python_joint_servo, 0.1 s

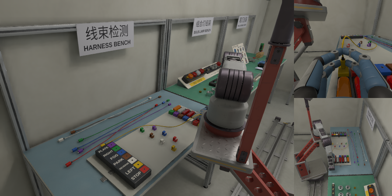R joints 89 86 79 22 102 -84, 277 -331 878, 35 93 -4, 94 -35 -1, 0, tips 18 -5 144, 18 4 145, -18 11 146, -18 -12 146. Torso joints 566. Base. Camera 236 792 1527, 32 -84 -44, -93 -38 3
arm.servo_j([1.551, 1.493, 1.374, 0.390, 1.782, -1.462])
arm.gripper.move(0.000)
arm.move_thumb(0.018, -0.005, 0.144)
arm.move_index(0.018, 0.004, 0.145)
arm.move_middle(-0.018, 0.011, 0.146)
arm.move_ring(-0.018, -0.012, 0.146)
torso.move(0.566)
base.move(0.000, 0.000, 0.000)

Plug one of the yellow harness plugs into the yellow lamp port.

arm.move_thumb(0.018, 0.032, 0.113)
arm.move_index(0.018, -0.046, 0.090)
arm.move_middle(-0.018, -0.042, 0.095)
arm.move_ring(-0.018, 0.042, 0.095)
